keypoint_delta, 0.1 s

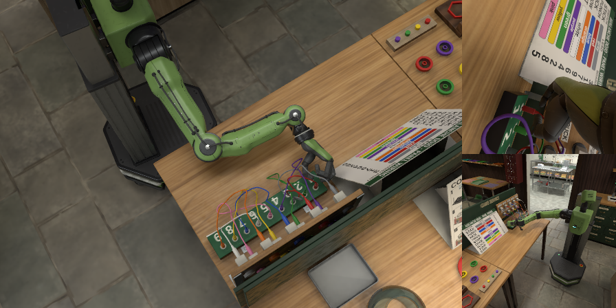R 177 1625 526, -18 40 -90, 98 0 -20, 9, tips 18 30 107, 18 64 108, 6 43 74, -10 40 66. Base. Camera 2512, -5 93 36, 100 6 0

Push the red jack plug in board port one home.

R499508491496500501505500499t500500500i500500500m500500500r500500499
